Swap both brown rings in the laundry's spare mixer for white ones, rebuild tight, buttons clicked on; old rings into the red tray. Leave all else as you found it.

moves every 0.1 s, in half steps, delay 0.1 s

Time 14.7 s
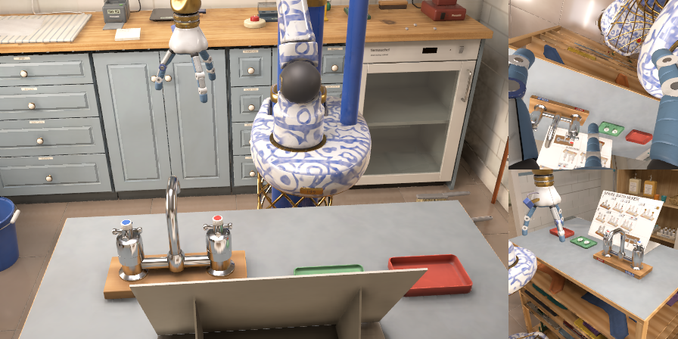C530 R457623562500600501600500493142t500418647i571541647m429541647e515553619

hold
B500497502
B499488508
B498477516
B497469522
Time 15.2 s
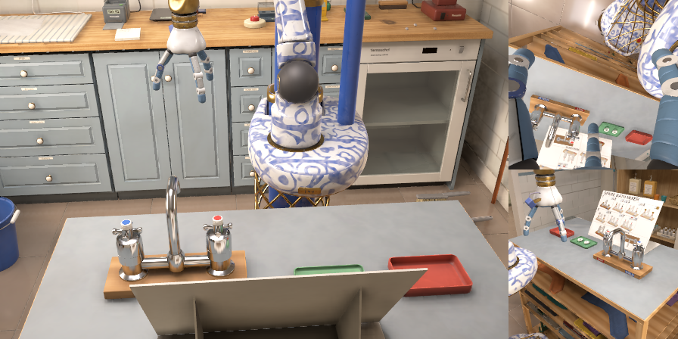C530 R456623561500600501600500495142t500418647i571541647m429541647e513553619

B496464526
B496461528
B497463526
B498469522
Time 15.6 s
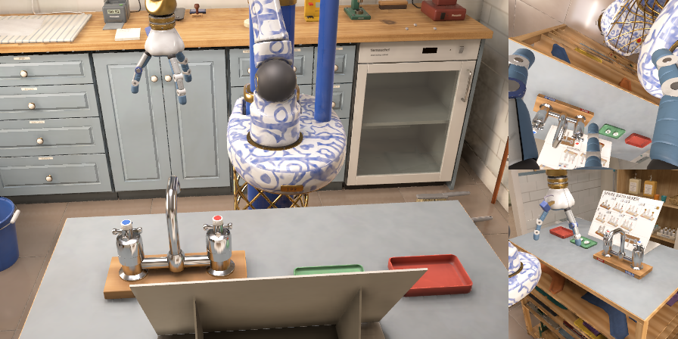C530 R444623559500600501600500502142t500418647i571541647m429541647e496553620

B498478515
B499488508
hold
hold
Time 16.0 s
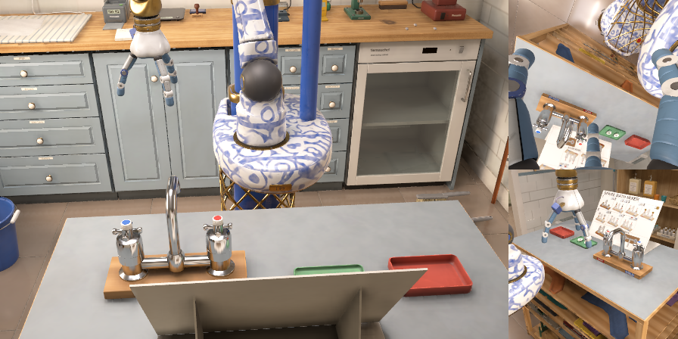C530 R436623556500600501600500507142t500418647i571541647m429541647e486553620

hold
hold
hold
hold
R502500495t500504500i497498500m503498500
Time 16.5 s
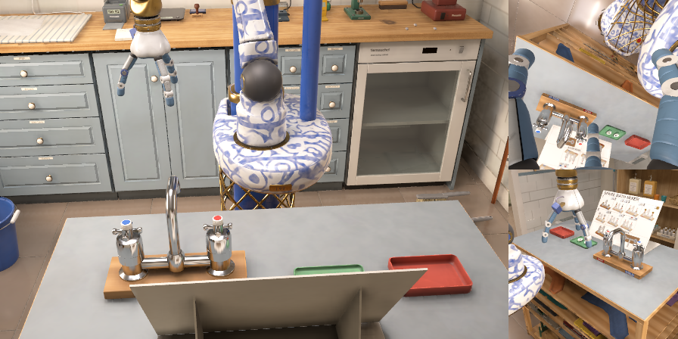C530 R436623556500600501600500507142t500418647i571541647m429541647e485553620

R505500491t500509500i492495500m508495500
R506500493t500512500i490494500m510494500
Rt500510500i491495500m509495500
Rt500507500i491495500m509495500
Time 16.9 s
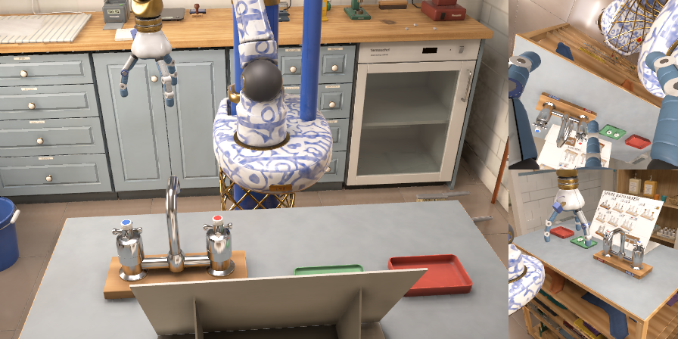C530 R437623555500600501600500507130t500427647i563536647m437536647e485552620

Rt500506500i491495500m509495500
Rt500505500i491495500m509495500
R499498498t500506500i491495500m509495500
R500492491499502503500t500507500i491495500m509495500
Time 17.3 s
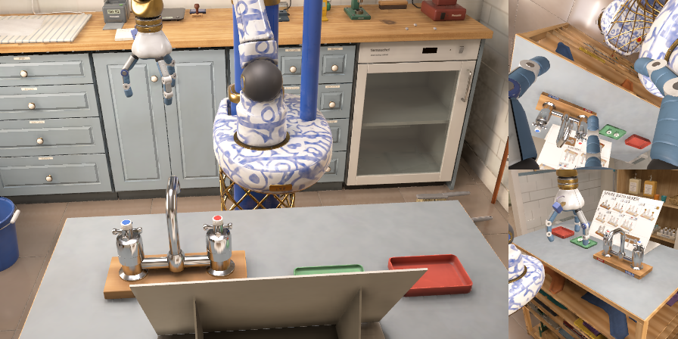C530 R437623555500600501600500507108t500436647i553530647m447530647e486552620

R504478476499508507500t500508500i490495500m510495500e513490481
R509462454500514513500t500508500i490494500m510494500e526484461
R516452431499520516500t500508500i490494500m510494500e533480443
R527448408497524517500t500508500i490494500m510494500e537478428
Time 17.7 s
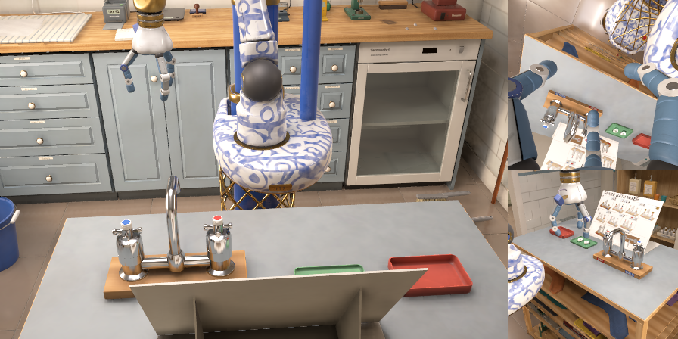C530 R437618549494600500600506501085t500445647i542524647m458524647e489550615

R543454385497524517500t500508500i489494500m511494500e536480412
R560472368497524512500t500510500i489494500m511494500e530486400
R571492359494524507500t500512499i489493499m511493499e521494395
R579514357493524499500t500512499i490494499m510494499
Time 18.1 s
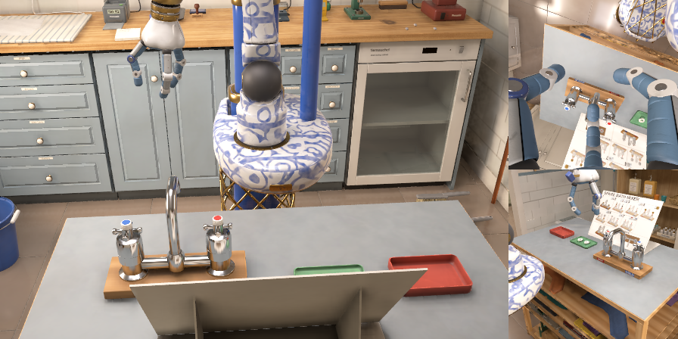C530 R446609525482598501597518483060t500455647i530517647m470517647e496546596

R587532364494522492500t500513500i495497500m505497500
R588540377495520485500t500512500i496498500m504498500e492516407
R584544396495518480500t500511500e479518422
R569540421495516480500t500504498i491495497m509495497e476518440
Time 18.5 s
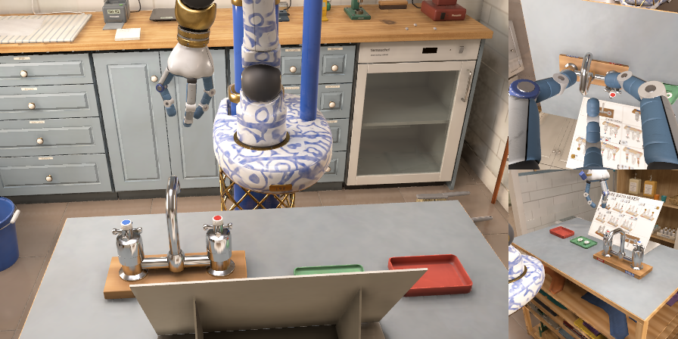C530 R464614495487599502593513466037t500470647i521512647m479512647e496548573

R557530442496512482500t500499500i499500500m501500500e481516456
R538520462496510486500t500502500i497498499m503498499e487512473
R518510483t500512496i489493494m511493494e493504490
Rt500521492i479487487m521487487
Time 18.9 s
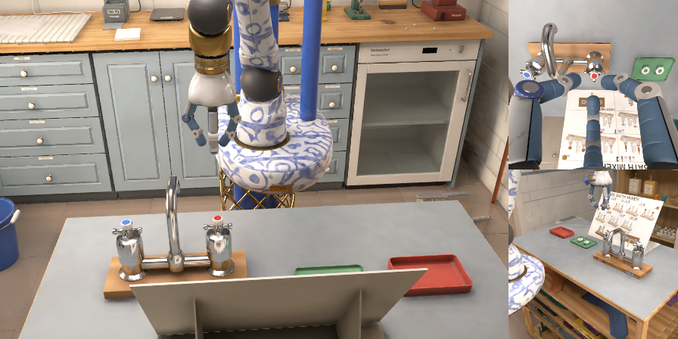C530 R477622482499600501590502456028t500474646i517510646m483510646e492552562

R500500500499500498500t500499501i504503502m496503502
Ri512507506
Rt500489505
R499506498
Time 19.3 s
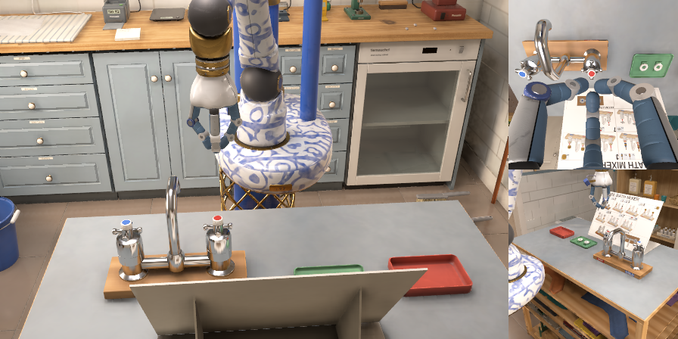C530 R478622481500600500589500455016t500482645i513507644m487507644e492552561

R499522494
R501544484
R502566471m499500500
R502580462
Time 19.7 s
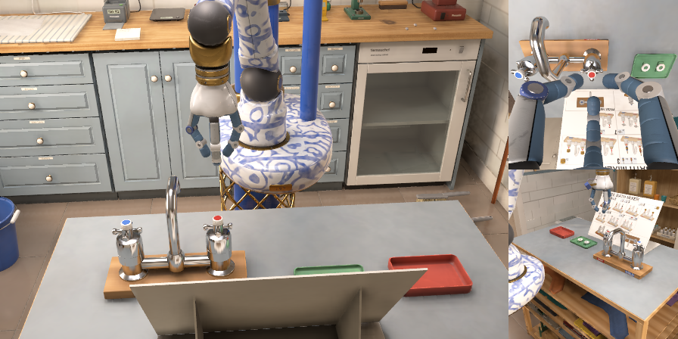C530 R478627479500600500590500455028t500477647i519511647m481511647e491553559

R503584454
R503576459
R502558472
R502532486
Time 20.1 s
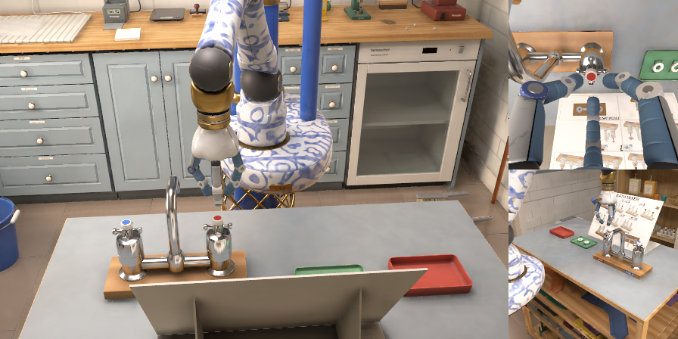C530 R478643472500600501590500456029t500477647i519511647m481511647e489559548

R499512494
R499502498
hold
hold
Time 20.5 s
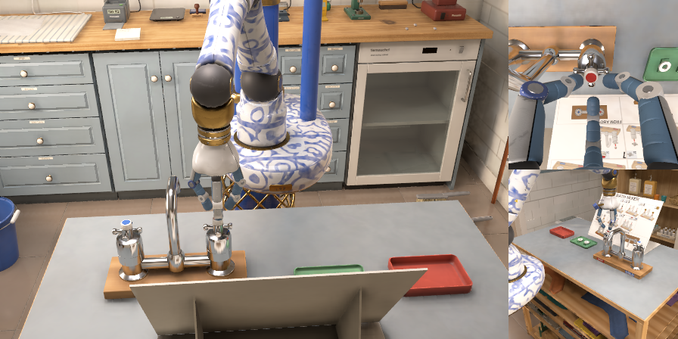C530 R478649469500600500590500456029t500477647i519511647m481511647e488561546

R497514504
R494528505t500503500i497499500m502499500
R495532503t500505500i495498500m504497500
R498530501t500505500
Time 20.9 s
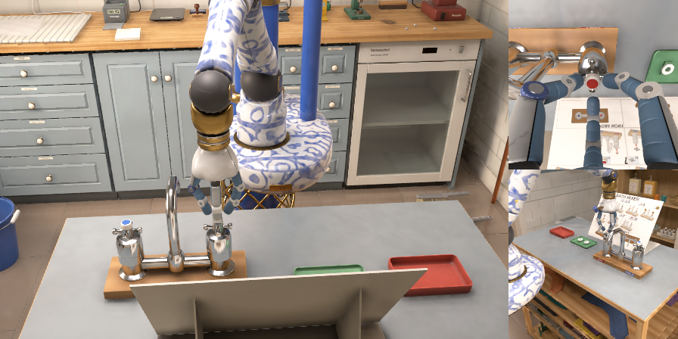C530 R478652469500600500590500456028t500478647i519511647m481511647e488561545

R499520503t500505500i495497500m505497500
Rt500505500i496497500m505498500
R500500500t500505500i495497500m502499500
Rt500506497i492495495m509495495
R500500500t500518490i477486484m523487484
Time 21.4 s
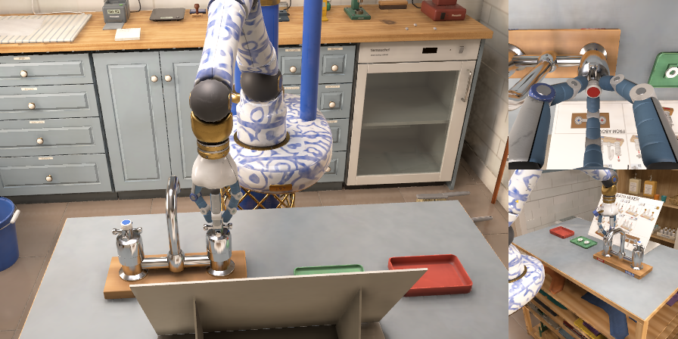C530 R477657469500600500590500456017t500484648i514509648m485509647e487562544

Rt500523485i472483477m529483478
Rt500522486i473484479m527485480
Rt500521487
Rt500520488m527487481
hold
R500494500
hold
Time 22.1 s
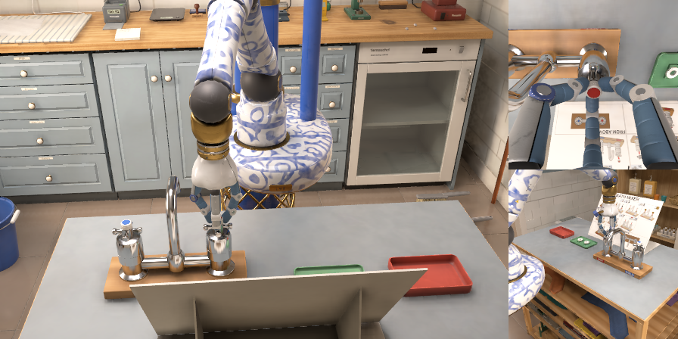C530 R477657469500600500590500456013t500486646i513508646m486506646e487562544

Rt500522487i472482478m529486480
Rt500520488i473483479m527488481
hold
hold
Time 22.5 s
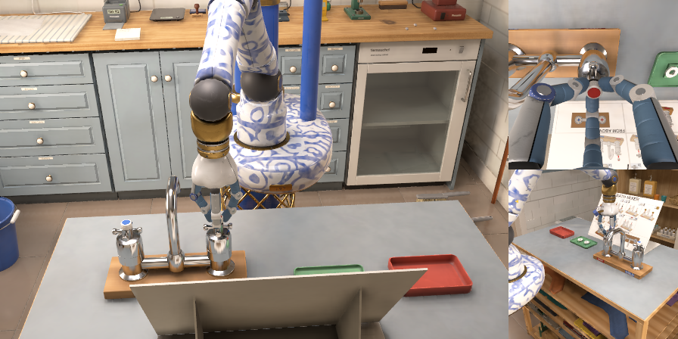C530 R477656469500600500590500456013t500486646i513508646m487506646e487562544

R500494500
R500488500
R500482500
R501478502
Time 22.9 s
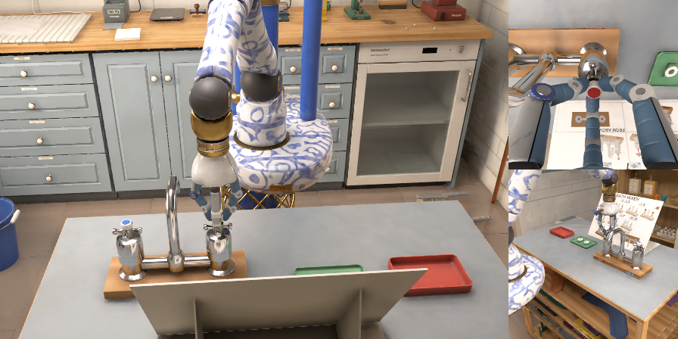C530 R477655469500600500590500456013t500486646i513508646m487507645e487561544

R505478506
R511480515
R524496533
R539514550t500518489i475484481m525490484
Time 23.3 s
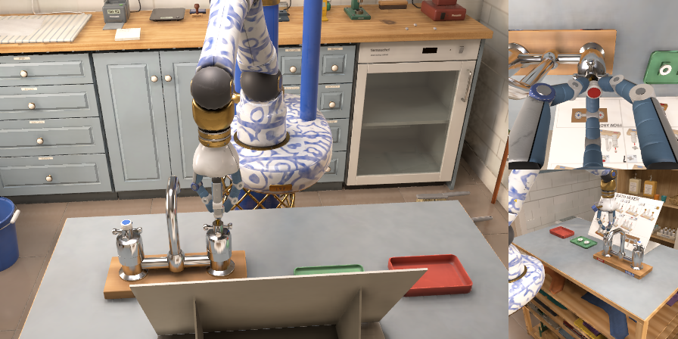C530 R478651470500600500590500456013t500486646i513508646m487507645e488559547

R549536563t500515492i479486485m522492488
R553556566
R548570559i477486484m521490487
R542580551t500516491i475487483
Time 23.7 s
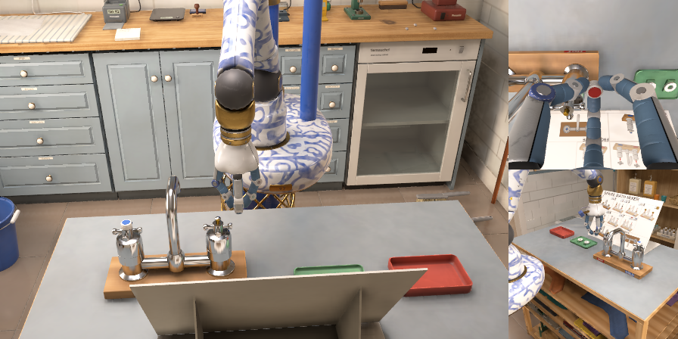C530 R487656482500600499590500456014t500486645i514507646m488508645e493555555

R533590542t500515492i476488484m519489488
R526594532t500514492i477489485m518490489
R516590521
R510578511t500510495i483491490m513493493
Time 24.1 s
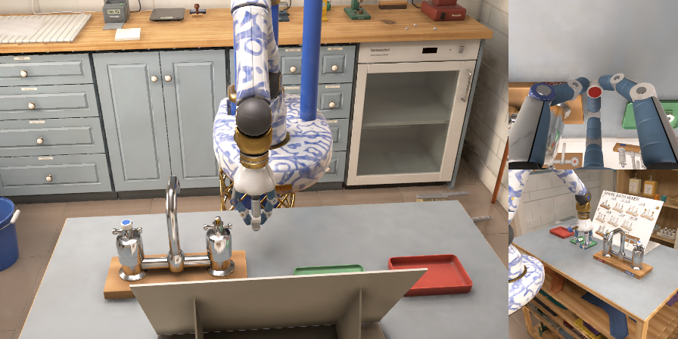C530 R496675493500600500590500456014t500486646i515507647m488508645e494557551

R504554503t500504499i494497498m505497498
R500532500t500499500i501500500m499500500
R498514501t500499500i501501500m499501500
Rt500498499i501501499m499501499
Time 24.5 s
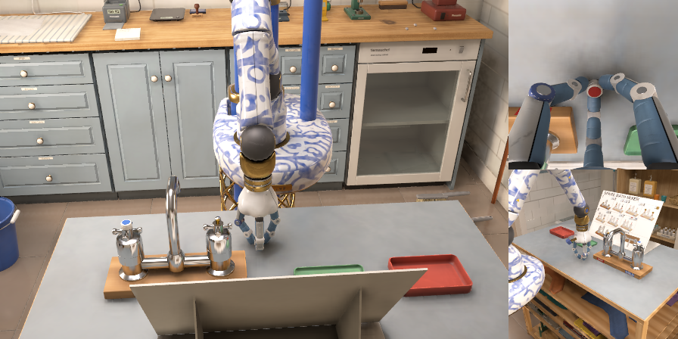C530 R498690495500600500590500456016t500485646i516508647m487509646e494562543

Rt500498499i502501500m499501499
Rt500495500i506503501m496503500
Rt500494501i506503501m494503501
Ri507504501
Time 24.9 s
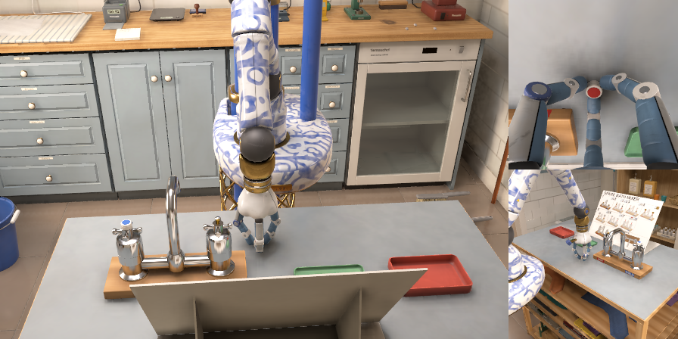C530 R497691495500600500590500456021t500482645i516509646m485510646e494562543

Ri506504501
Rt500498501m499500500
Rt500498501
Rt500497501
